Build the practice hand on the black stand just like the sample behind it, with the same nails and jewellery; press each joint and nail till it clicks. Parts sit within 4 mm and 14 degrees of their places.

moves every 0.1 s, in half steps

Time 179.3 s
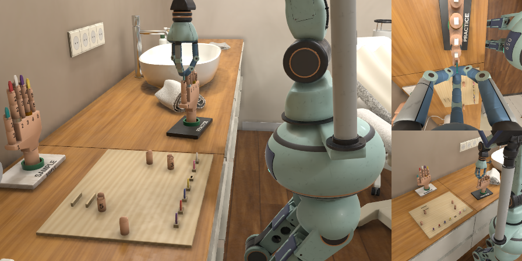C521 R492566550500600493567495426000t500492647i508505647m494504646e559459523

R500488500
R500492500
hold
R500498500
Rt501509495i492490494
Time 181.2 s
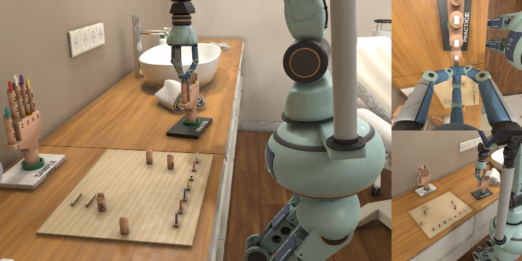C521 R492569549501600493567494426000t500493647i508505647m494504646e557460524

hold
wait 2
Rt500504498i496495497m501499499
Rt500501500i499500500m501500500
Rt500498500i502501500m498501500
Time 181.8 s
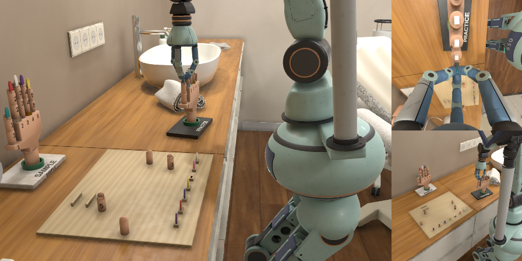C521 R492569549501600493567494426001t500492647i508506647m494504646e557460524

R500502500t500496500i504502500m496502500
Rt500492499i506503499m493504500
Ri506502499
Rt500496500i503501500
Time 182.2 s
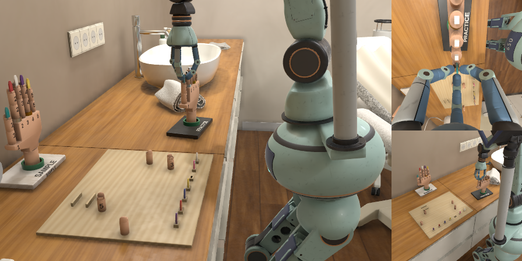C521 R492569549501600493567494426013t500485646i513508647m489507646e557460524

Ri501500500
R500494500
R501482502503500501500
R503474503507500501500
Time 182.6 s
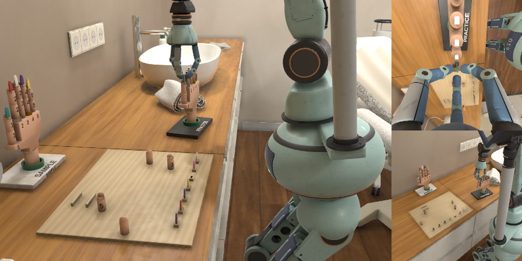C521 R492568550501600493567494426016t500484647i514508647m487508646e559459523

R505474502512500502500
R503480503512500502500
hold
hold
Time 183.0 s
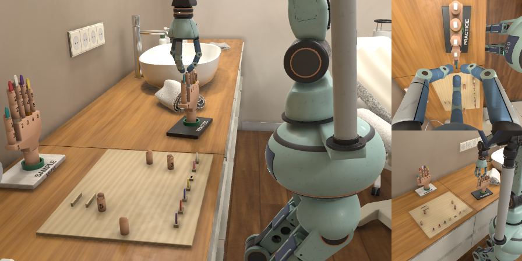C521 R492564550500600500567500426016t500484647i514508647m487508646e563459521

hold
Rt500505500i496497500m504498500
hold
Rt500505500i495497500m504498500
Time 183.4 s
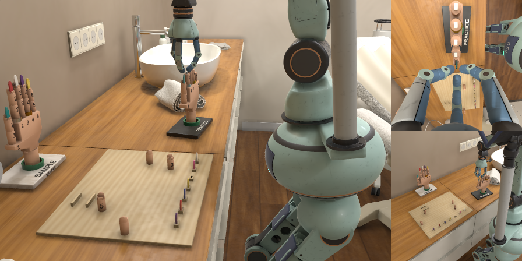C521 R492564550500600500567500426010t500487647i512507647m489507646e563459521

Rt500505500i495497500m504497500
Rt500505500i495497500m504497500
Rt500505500i495497500m504497500
Rt500504500i495498500m504497500
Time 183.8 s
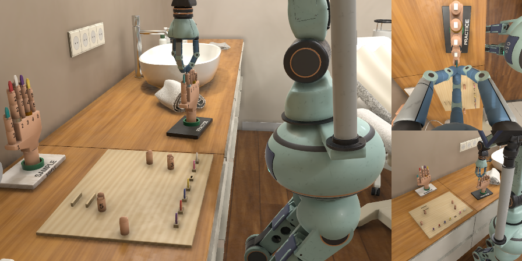C521 R492564550500600500567500426001t500492647i508504648m493504647e563459521

Rt500505498i494497497m505497497
Rt500506497i493496496m506496497
R500504500t500506497i493496496m506496496
R500510500m506496497
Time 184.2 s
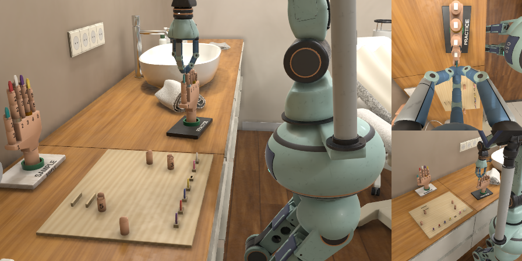C521 R492564550500600500567500426000t500493647i506504648m493504647e562459521

R500516500
R500518500
R500520500
R502518499t500507497i492494495m507495496
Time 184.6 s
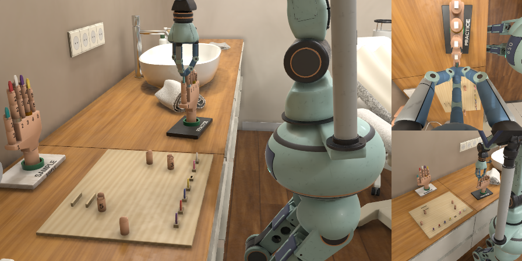C521 R492567550499600500567501426000t500495647i504504647m495503647e561459522

R502518499m507496496
R500512500i493494496m508496496
R502502499t500506497
R502488499t500503499i496497498m504498498
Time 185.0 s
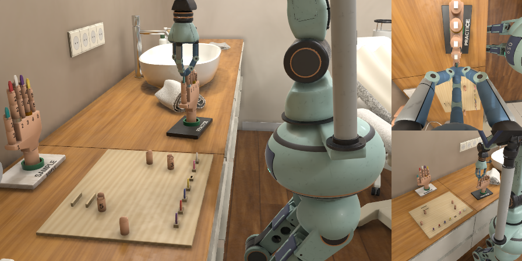C521 R492566550500600500567500426000t500494647i505504647m494503647e561459522

R500474500t500500499i500500499m501500500
R500470500t500489499i510505499m490506499
R500476500t500489499m491505499
R500486500
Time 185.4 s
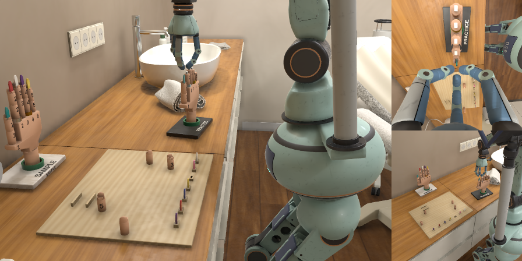C521 R492561550500600500567500426015t500484646i512508646m487508646e564458521

R500494500i505502500
hold
hold
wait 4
R498500490
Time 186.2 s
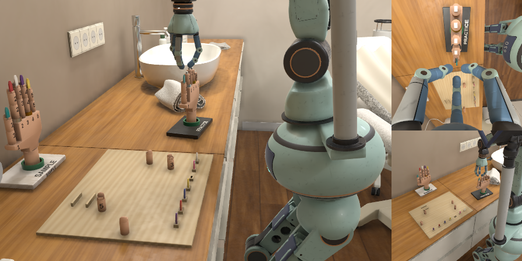C521 R492560550500600500567500426020t500482647i516509646m484509647e564458521

R496498476t500495500i504502500m496502500
R491500452500498500500
R485506428m497502500
R480512406
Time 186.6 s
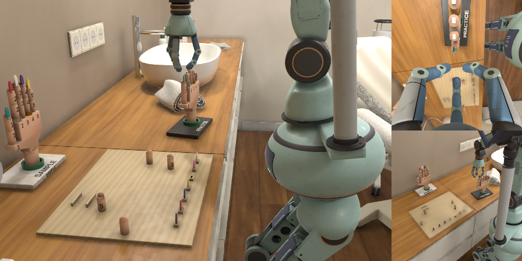C521 R490561540500600501568501427028t500478647i519511646m481511647e565458520

R479518394
R480524389497498499500
R478528386
R476530386
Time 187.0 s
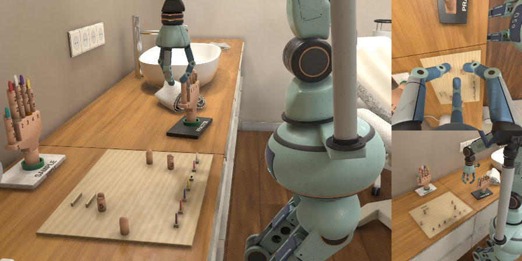C521 R485566516500600501569500427029t500477647i520511646m481511647e560459520

R479532387498498501500
R478534386
R479534387496498502500
R478538386
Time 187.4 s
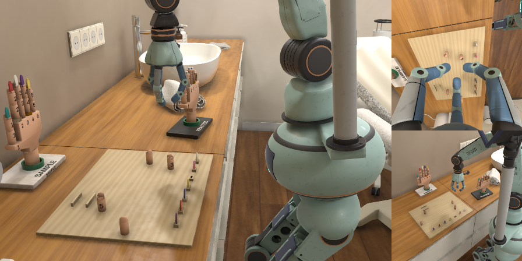C521 R480573492500600501570501428029t500477647i520511646m481511647e549462515

R477538388497498499500
R477538388497498499500
R477538388498498501500
R478538390498498501500
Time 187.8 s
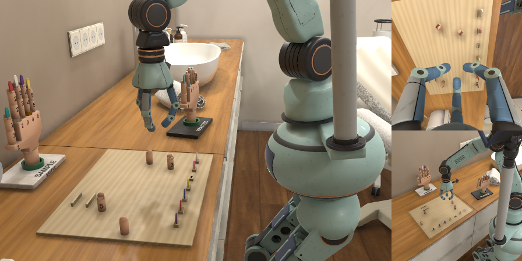C521 R475581467500600501571501429029t500477647i520511646m481511647e536468504

R479542387
R478542390496498502500
R478542390
R478542392498498501500
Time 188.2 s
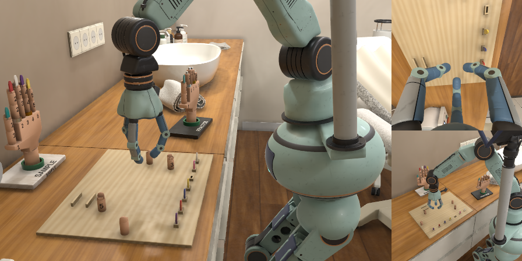C521 R471589446500600501572500430029t500477647i520511646m481511647e526479489

R479540398
R479538405498498501500
R482536416
R487530434
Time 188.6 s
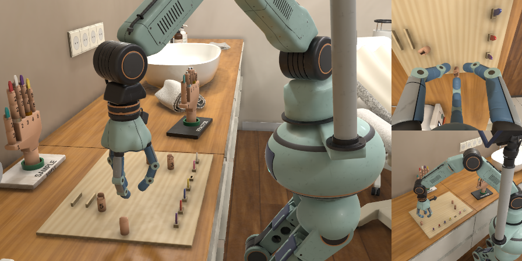C521 R466598422500600501573500431029t500477647i520511646m481511647e520492475

R491522452
R494514470
R496508484
R497504493
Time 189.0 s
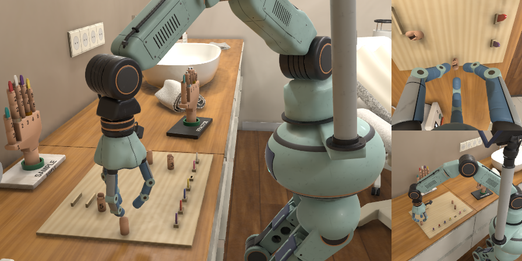C521 R465601415500600500573500431029t500477647i520511646m481511647e518498470

hold
hold
hold
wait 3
R500502500
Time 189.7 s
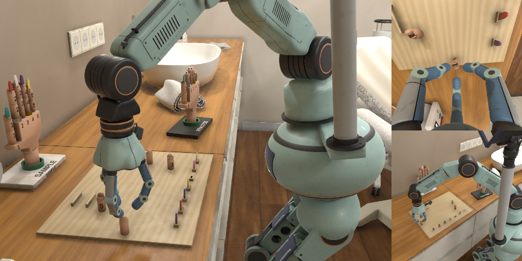C521 R465602414500600500573500431029t500477647i520511646m481511647e518498469

R498506501
R496512502
R496520502
R498530501500502500500
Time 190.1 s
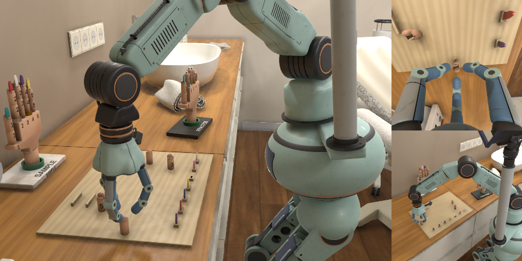C521 R464605415500600500573500431029t500477647i520511646m481511647e517500469

R498538501
R500532500
R500520500
hold
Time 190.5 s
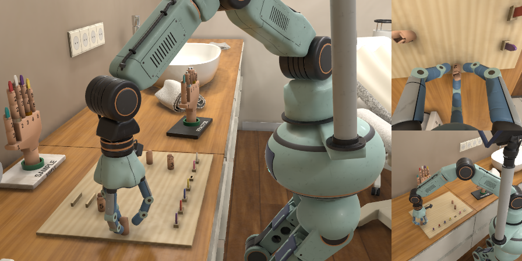C521 R464611415500600500572500431029t500477647i520511646m481511647e516503468

hold
Rt500505500i496498500m504497500
R500500500
Rt500505500i496498500m505498500
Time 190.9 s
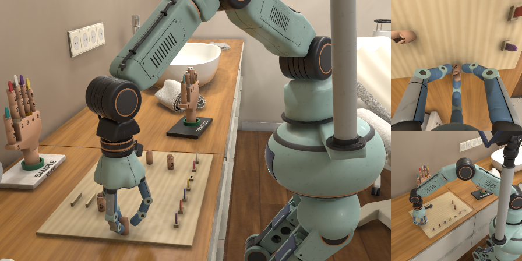C521 R464611415500600500572500431022t500482647i517510646m484509647e516503468

Rt500505500i496498500m505498500
Rt500505500i496498500m505498500
Rt500505500i496497500m505497500
Rt500501499i499499499m502499499
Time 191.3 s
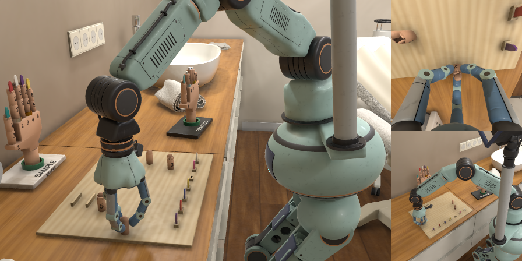C521 R464611415500600500572500431015t500485647i514508647m487508648e516503468

Rt500510495i487493493m514492492
Rt500519488i476486483m525485481
Rt500526484i469482476m531481474
Rt500522486i472484479m528483478
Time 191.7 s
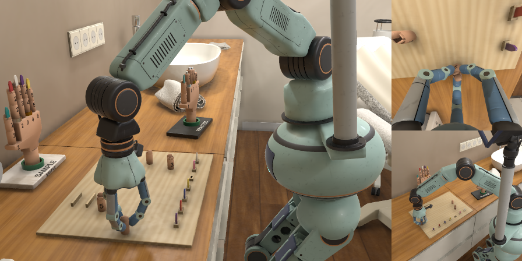C521 R464611415500600500572500431011t500487646i513507646m489507646e516503468

Rt500517491i478488486m522487485
hold
hold
R501494502
R500488506
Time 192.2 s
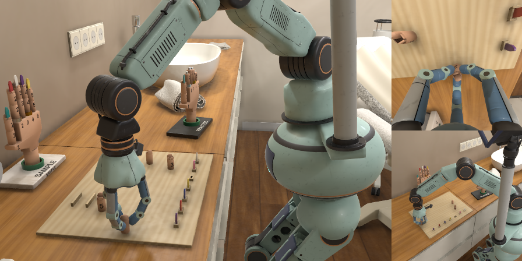C521 R464610415500600500572500431012t500487646i513507646m488507646e516503468

R504480520500504500500
R509470537500510500500
R512460560500516500500
R515456578499522498500
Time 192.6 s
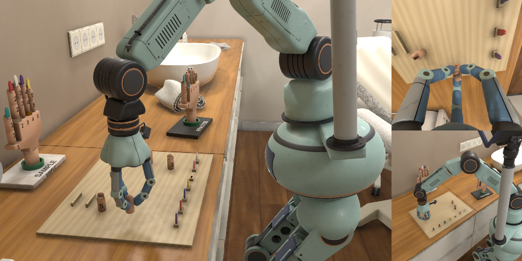C521 R466603425499600500565500424012t500487646i513507646m488507646e518494474

R519456592501528497500t500518490i476488484m523486483
R520456600502534499500t500521488i474486481m526484480
R521456602502538499500t500523486i471485478m529483477
R521456602502542499500t500524485i470484477m530482476
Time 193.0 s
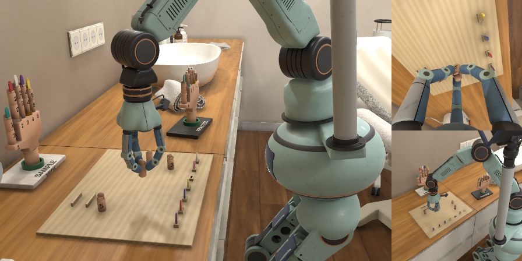C521 R471593447500600500543500410011t500487646i513507646m489507646e525480488

R522456604501544497500
R521454606501548497500m530482475
R521456606502550499500
R522456604502552499500
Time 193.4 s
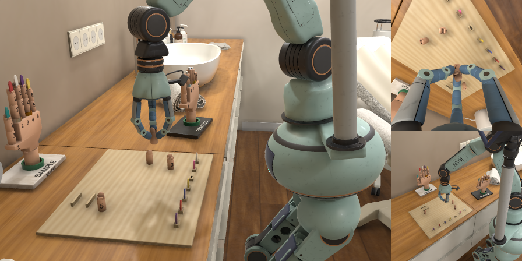C521 R476584470500600499508499400011t500487646i513507646m489507646e535469503

R521458602502552499500
R520458604501552497500
R520458604501552497500
R521458606502554499500
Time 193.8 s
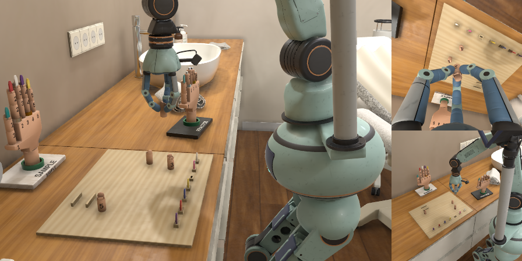C521 R480574493500600499468499405011t500487646i513507646m489507646e547463514

R523460605502552499500
R522460604502550499500
R520460604502550499500
R521462606502548499500
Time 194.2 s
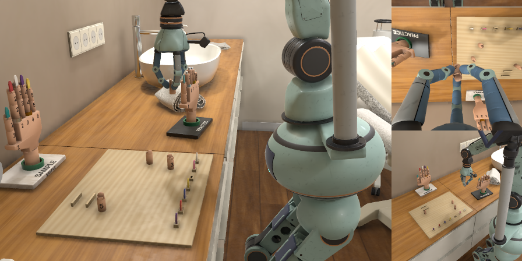C521 R486566516499600499435499424011t500487646i513507646m489507646e560459520

R521464606503544497500
R521466606503542497500
R520470604502540499500
R519472603502534499500
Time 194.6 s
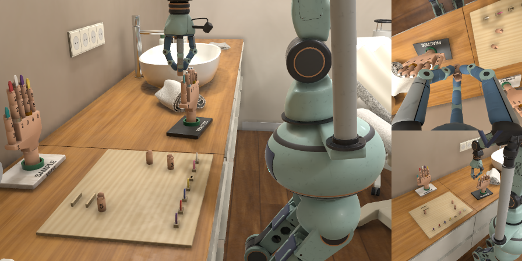C521 R491559538500600499415499447011t500487646i513507646m489507646e566458520

R518478594502528499500
R516486584502524499500
R513494566504516498500
R508498549504510498500
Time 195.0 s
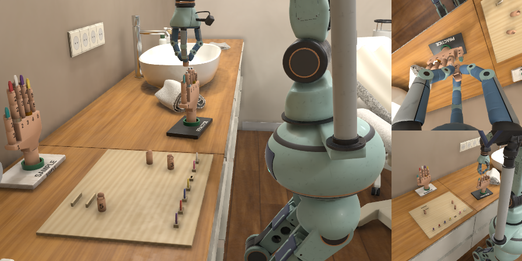C521 R494556555500600499408500461011t500487646i513507646m489507646e566458520

R505500533502506499500t500521487i472486479m528484478
R503502516502504499500t500516491i478489485m522487485
R500502506
R499500503
Ri477489485
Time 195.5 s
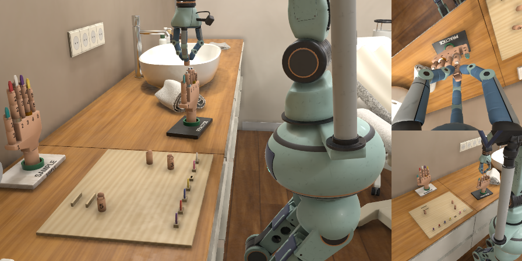C521 R495556558500600500407500463012t500487646i513507646m488507646e564458521

hold
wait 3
R500502500
R500506500498502501500
R501510502498504501500
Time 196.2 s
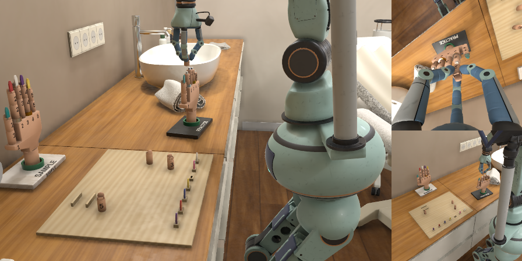C521 R495557558500600500407500464012t500487646i513508646m488507646e564458521

R501512502500506500500
R500516500500506500500
R500518500
R500518500
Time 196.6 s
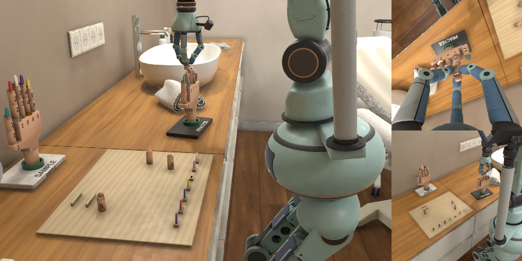C521 R495560558500600500406500467012t500487646i513508646m488507646e563459521

R500518500
R500520500
R500522500t500518489i475487482m525485481
R500524500t500521488i472486480m528484479
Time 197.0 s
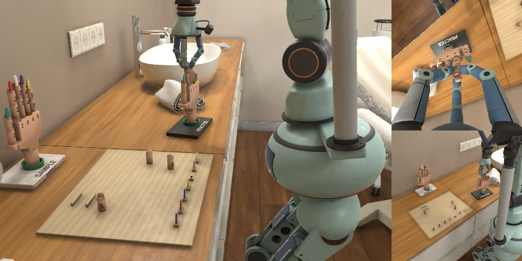C521 R495563558500600500406500467011t500487646i512508645m488507646e561459522

R500522500t500523486i470484477m530482475
Rt500523486i471483478
R500514500t500523485
R500506500
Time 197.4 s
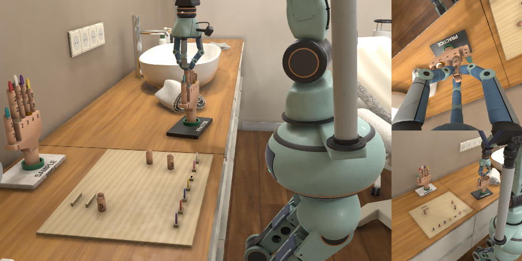C521 R495564558500600500406500467011t500488645i513507645m489507646e561459522

R502500499
R500496500
R500492500
Rt500521487i473485480m527484479
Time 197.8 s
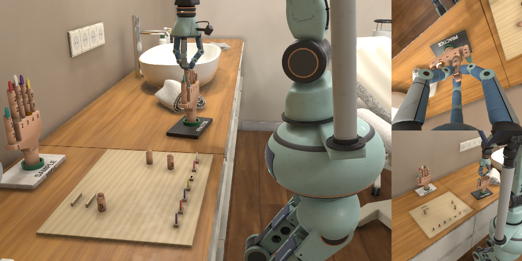C521 R495563558500600499406500467011t500487645i513507645m489507646e562459522

Rt500523486i470483477m530482476
hold
Rt500523485
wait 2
Rt500513493i484491490m517490489
Rt500500501i499500500m501500500
Rt500498500i502501500m498501500
Rt500496500i503502500m497502500
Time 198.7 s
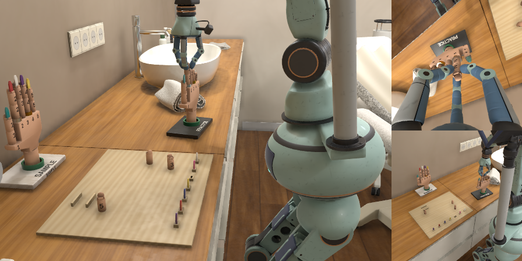C521 R495563558500600500406500467015t500485647i514508646m487508647e562459522

Rt500494499i505503499m494503499
Rt500493500i505503500m493504499
Ri503502500m496502500
Ri501501501
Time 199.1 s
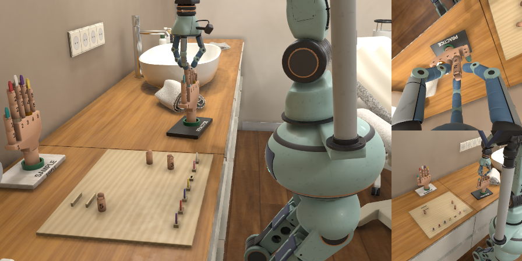C521 R495562558500600500406500467028t500478646i519511646m481511646e562459522

hold
hold
R500492500
R500482500
R501472497
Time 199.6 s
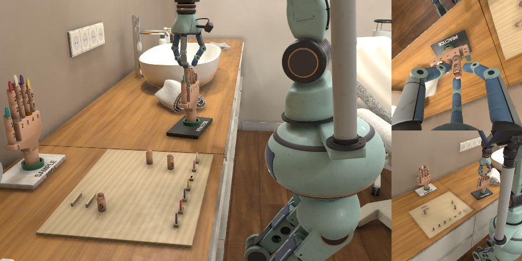C521 R495561558500600500406500467029t500478646i519511647m481511646e563459521

R501464491500502500500
R500466474500504500500
R498476455500506500500t500504500i496497500m504498500
R498494434500510500500
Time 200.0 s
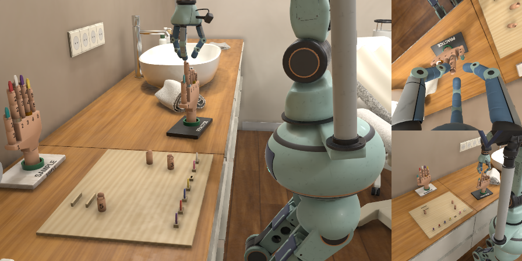C521 R495554553500600500405500470027t500478646i519511647m481511646e568458519

R498510412500514500500t500504500i495497500m504498500
R498526397497518499500i499500499m501499500
R498536392498522501500t500507497i490495495m509495495
R498540392498524501500t500502500i499500500m502499500
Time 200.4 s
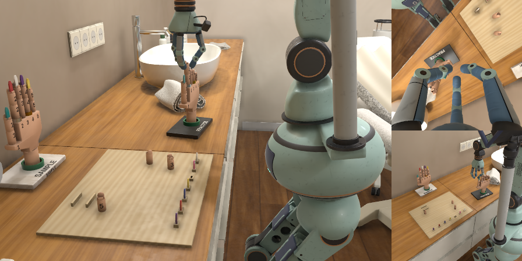C521 R494559532500600501402500483016t500483646i513508645m486508646e571457519

R499544390498526501500t500506498i491494496m509495496
R499546390497528499500t500512494i484490490m516491491
R496546393497530499500t500501500i498498499m502499499
R496548393498530501500t500494503i508505504m493504504
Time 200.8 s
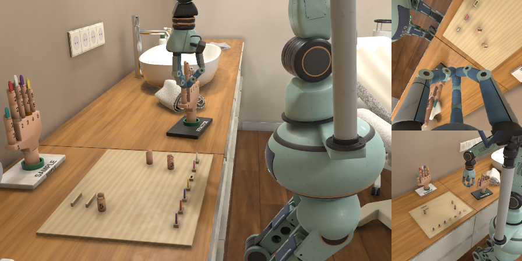C521 R493568508500600501400500504000t500490643i506502642m494503642e565458520

R498552392496530502500
R498552392496532502500
R498552392496532500500t500499501
R498552392497530499500i501501501
